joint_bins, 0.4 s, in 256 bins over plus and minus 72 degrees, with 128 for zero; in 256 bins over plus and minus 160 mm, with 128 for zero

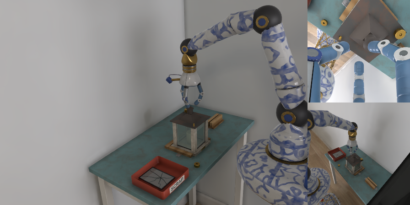R joints 2 15 4 103 -1 62 82, 487 15 245, 1 0 -100, 19 -98 0, 36, tips 0 -26 146, 23 13 146, -22 13 146. Torso joints 537. Base. Camera -167 1001 773, 61 -69 -40, -77 -64 -7

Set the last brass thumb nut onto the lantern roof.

121 114 141 149 128 121 88 65 128 128 128 128 128 128 128 128 128 128 128 128 128
